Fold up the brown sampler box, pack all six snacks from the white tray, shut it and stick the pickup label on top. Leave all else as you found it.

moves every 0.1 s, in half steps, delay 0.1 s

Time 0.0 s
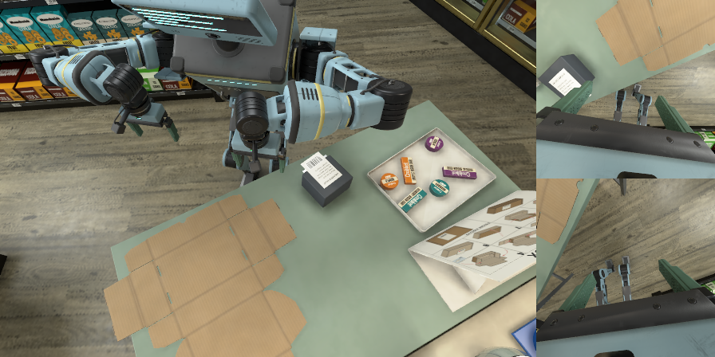C561 R403682391499600500402499519110e336641426 L482677359500600500402500520110e558634373

hold
R500494500e500510493 L500494500e499510494
R501482502e500524481 L500482500e495522484
R500468500e504524476 L500468500e491522482
R500456500e509514476 L500454500498500501500e488512484
R501446502e512504477 L501444502e484500489
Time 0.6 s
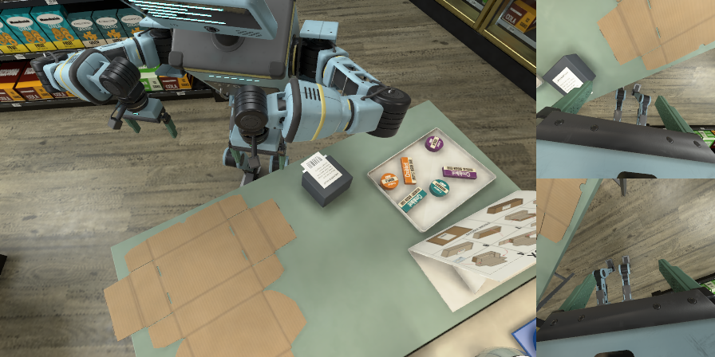C561 R403677391499600500402499520110e336645423 L482672359500600500402500520110e557638370

R500450500498500501500e511494484 L500450500e486490492
R500456500e512490488 L500456500e488486496
R500462500e509488492 L500462500e489484497
R500462500e509484492 L500462500e491484496
R500460500e508474498 L500460500e487482498
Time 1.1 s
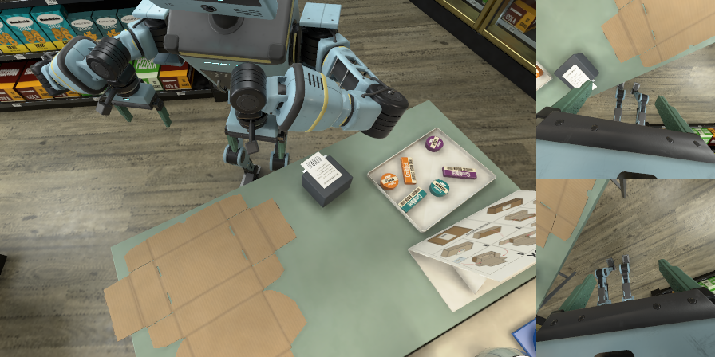C561 R403663391499600499402499520110e339643418 L482658359499600500402500520110e553635368

R500464500e505466504 L500464500e488482500
R499474498502500499500e501468509 L501476497e495482503
R499492498e500482507 L501494497502500499500
Re499496503
R500502500
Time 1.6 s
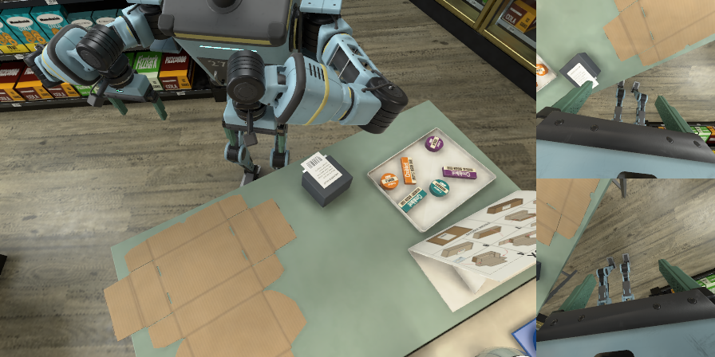C561 R403657391499600500402499519110e340636419 L482652359500600501402500520110e552631369

hold
hold
hold
B501499501
B502496504
B502493507
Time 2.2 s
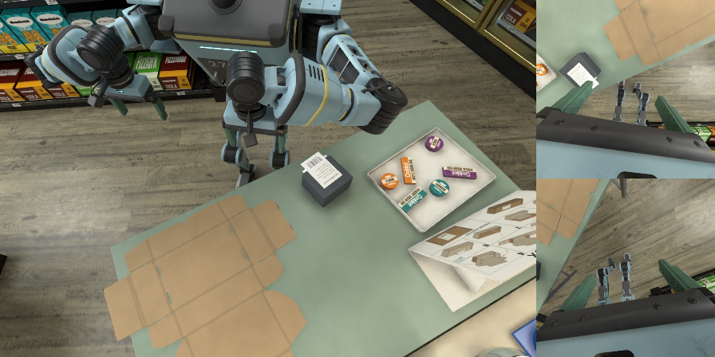C561 R403657391499600500402499519110e340636419 L482652359500600500402500520110e552631368

B503490509
B505487511
B507484515
B508481518
B509479519
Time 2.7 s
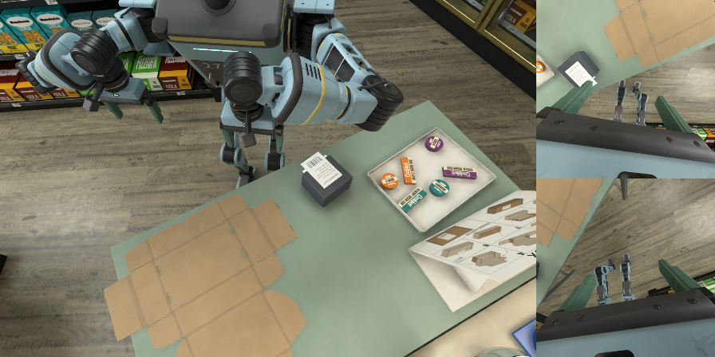C561 R400657387499600500401499515110e336636413 L481652358500600500401500516110e549631371

L498500501 B509476521
B510474524
B511472526
B513470528
B514469530
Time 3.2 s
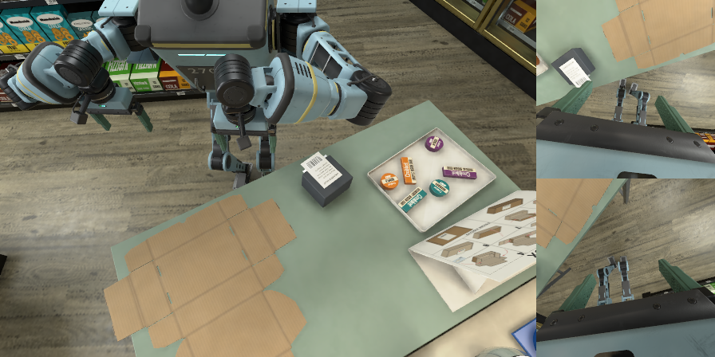C561 R394657379499600500400499507110e328636399 L476652357500600500400500508110e544631375

B514467531
B514465532
B515464534
B516463535
B516462535
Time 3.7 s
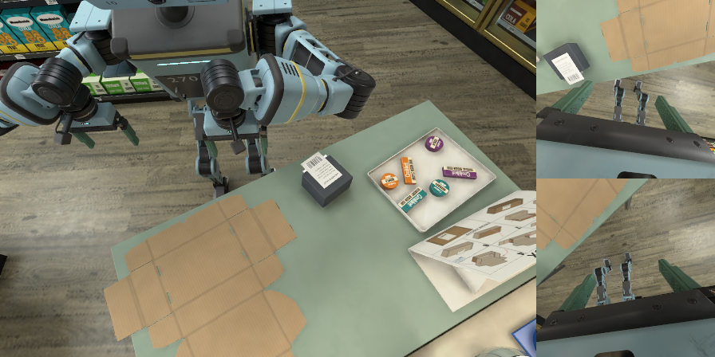C561 R386657366499600500400499495110e319636378 L471652354500600500400500496110e536631380

B516462535
B516462536
B516461536
B516461536
B516462535
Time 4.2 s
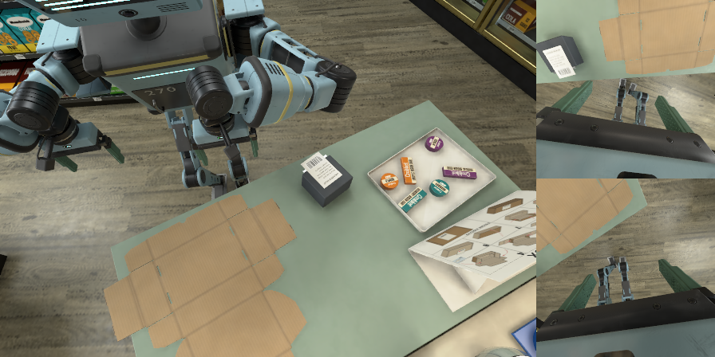C561 R380657350499600500402499481110e311636353 L466652350500600500402500482110e526631385

B516463535
B515464534
B515465533
B514466531
B513467530
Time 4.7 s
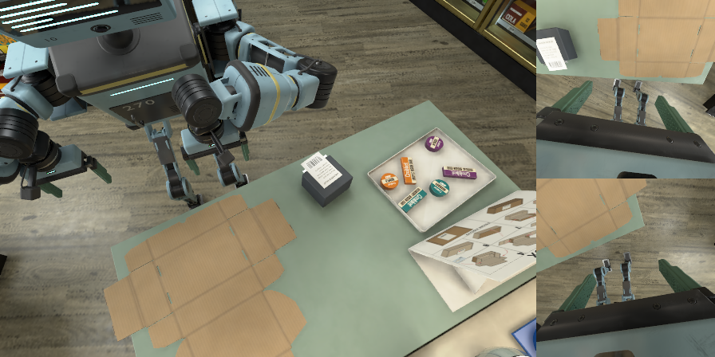C561 R376657334500600500405500468110e308636328 L461652346500600500405500469110e516631388

B513469529
B512472527
B511474525
B510475523
B509477521
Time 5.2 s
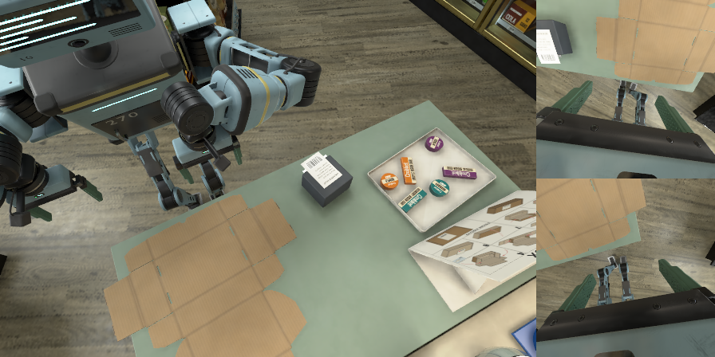C561 R374657321500600500409500458110e307636307 L458652341500600500409500459110e508631390

B508480518
B507483515
B506486513
B504489511
B503492508
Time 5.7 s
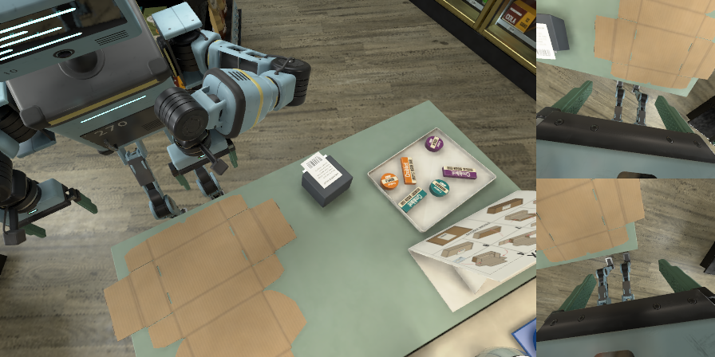C561 R374657313500600500412500452110e308636295 L456652339500600500412500453110e503631390

B502495505
hold
hold
hold
hold
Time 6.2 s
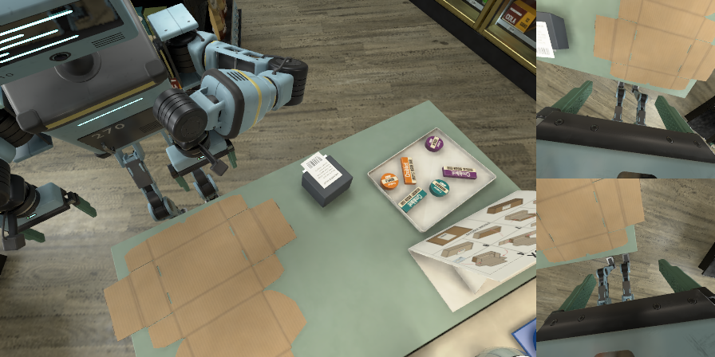C561 R374657311500600500413500451110e308636292 L455652338500600500413500452110e501631391

hold
R511522510500516500460e498490501 L498530485e502498503
R525546522500534500460e501478502 L496564470e502494503
R536570532500548500460e510476501 L498592457e500494500
R544586539500560500460e527488498 L497612448500498500500e494514485
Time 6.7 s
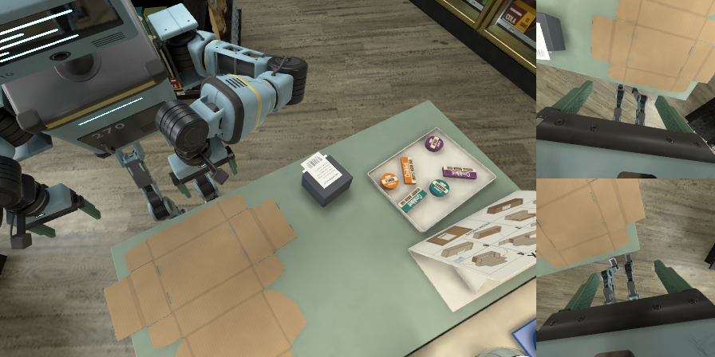C561 R377662313499600500407499462089e308634292 L455659335500600500413500452110e502631391

R548594541500566500460e545510494 L496622442e485538472
R550598545502570499460e556532492 L493626441
R551600546501570497460e565542496 L495624440
R549598547499570498469 L493624441
R548596546500570500500 L494622443497498499500
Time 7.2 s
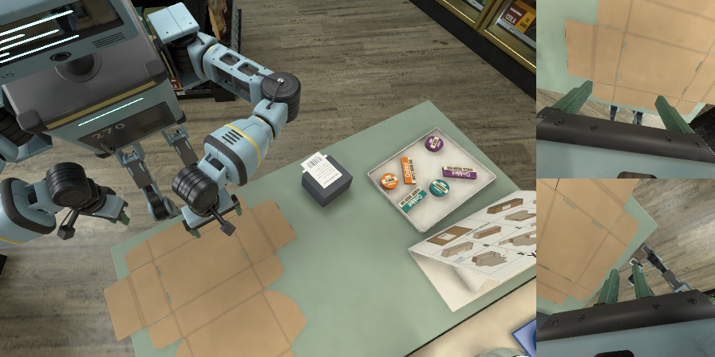C561 R389688325499600500403499523017e321638290 L454691320500600501413500451110e497641384

R550598545502568499500 L495618445
R550596545501566497500 L496598454
R545590541499564498500 L497570467
R537572534499552498500 L497536483
R524550525499536498500
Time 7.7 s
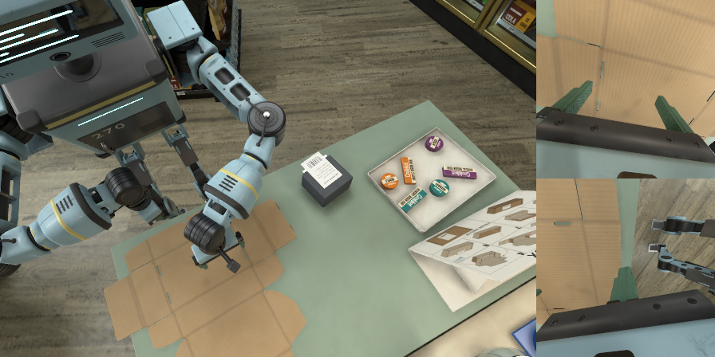C561 R403714337499600500436500576000e339654293 L452719307500600500413500450110e488655375

R513526513501518497500
R505508504502506499500
hold
hold
R500524500 L499520498
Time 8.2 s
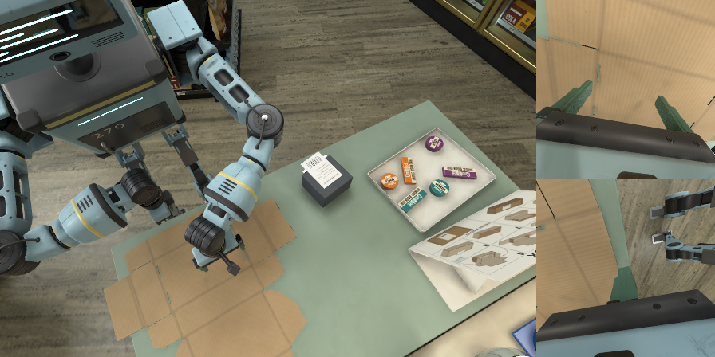C561 R406720340500600500450500587000e343660296 L452720306500600500413500450110e487656375

R500548500 L495538496
R500548500 L495542496
R500532500 L499534498500500500500
R500516500e503502501 L501532502
L500528500
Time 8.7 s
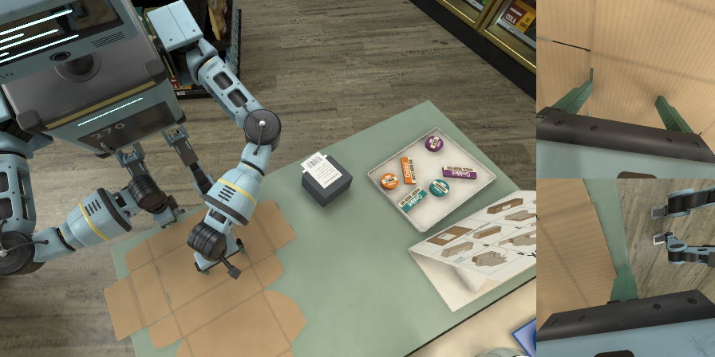C561 R406729340500600500450500586000e343665297 L452729306500600500414500450110e485660374

L500530500
hold
hold
R505504492 L501532502
R508502486 L501534502
R510502485
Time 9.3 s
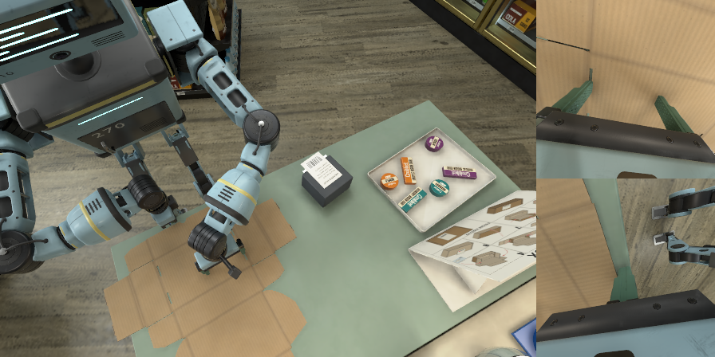C561 R406729340500600500450500586000e343664297 L451729306500600500414500450110e485660374

hold
R505502492
hold
hold
R504502491
R506502490
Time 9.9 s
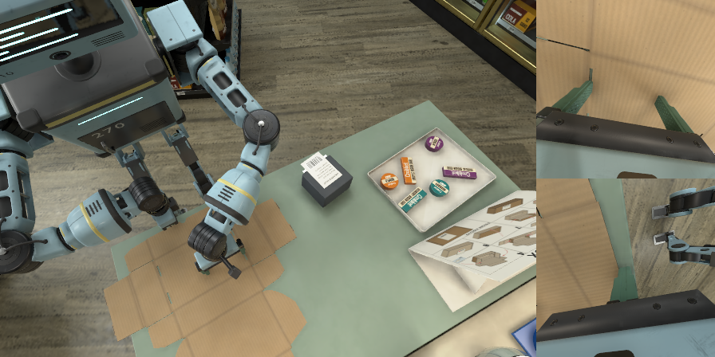C561 R407729339500600500450500586000e343664296 L451729306500600500414500450110e485660374

R506502490
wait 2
R507498489
R506496487
R506490487
R507484489
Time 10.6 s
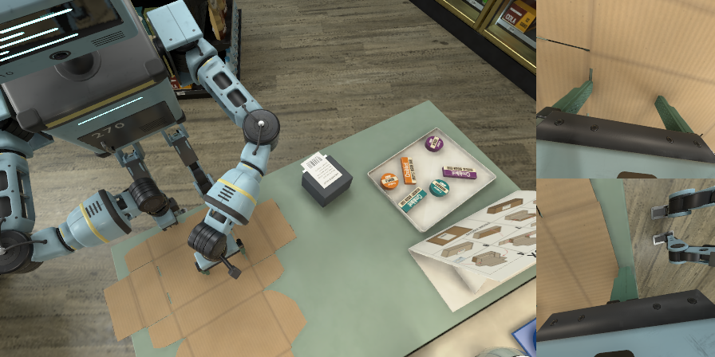C561 R407729338499600501449499586000e343663296 L451729305500600499414500450110e485660374

R509480488
R509478488
R511474484
R513470483
R515468479
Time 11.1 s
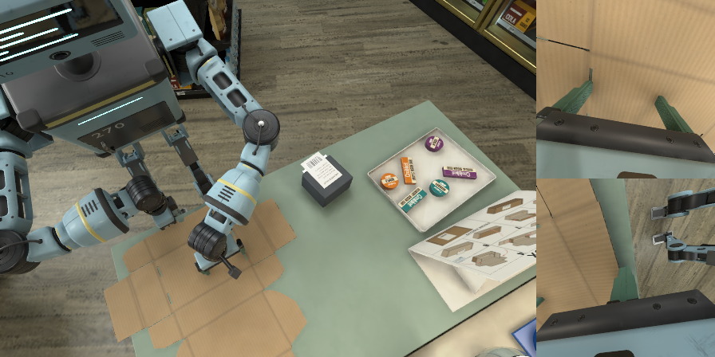C561 R407724338499600501449498586000e343661296 L452729305500600499414500449110e485660374

R516470476
R516474476
R514480480
R500492504
R486506527492500495500
